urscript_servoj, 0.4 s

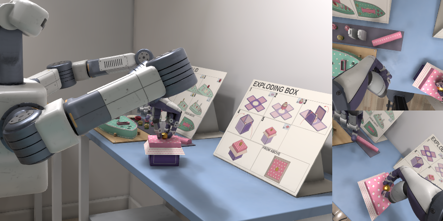R joints 117 15 -102 102 -102 69 -104, 527 59 94, 0 0 -100, 96 27 0, 16, tips 15 29 125, 23 59 125, 6 61 125, -10 43 56, -22 42 51. L joints 104 51 -90 80 111 -98 78, 550 252 111, -46 -61 -65, -52 -40 75, 0, tips 21 -44 81, 18 -47 124, 6 -44 74, -10 -40 66, -22 -38 59. Torso joints 465. Base. Camera -92 -1220 434, 43 88 -18, 90 -43 4
servoj([2.0357, 0.2671, -1.7785, 1.7818, -1.7776, 1.1991, -1.8074]) # right
rq_move(213) # right
set_thumb([0.015, 0.029, 0.125]) # right
set_index([0.023, 0.059, 0.125]) # right
set_middle([0.006, 0.061, 0.125]) # right
set_ring([-0.010, 0.043, 0.056]) # right
set_little([-0.022, 0.042, 0.051]) # right
servoj([1.8206, 0.8869, -1.5747, 1.3909, 1.9383, -1.7049, 1.3536]) # left
rq_move(255) # left
set_thumb([0.021, -0.044, 0.081]) # left
set_index([0.018, -0.047, 0.124]) # left
set_middle([0.006, -0.044, 0.074]) # left
set_ring([-0.010, -0.040, 0.066]) # left
set_little([-0.022, -0.038, 0.059]) # left
set_torso([0.465])
set_base([0.000, 0.000, 0.0000])

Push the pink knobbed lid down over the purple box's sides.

servoj([2.1081, 0.3051, -1.7108, 1.7746, -1.6743, 1.2630, -1.8794]) # right
rq_move(157) # right
set_thumb([0.015, 0.020, 0.124]) # right
set_index([0.023, 0.071, 0.125]) # right
set_middle([0.006, 0.072, 0.125]) # right
set_ring([-0.010, 0.042, 0.060]) # right
set_little([-0.021, 0.039, 0.055]) # right
servoj([1.8213, 0.8870, -1.5746, 1.3917, 1.9384, -1.7050, 1.3543]) # left
set_middle([0.006, -0.043, 0.074]) # left
set_ring([-0.010, -0.040, 0.067]) # left
set_base([0.000, 0.000, -0.0001])
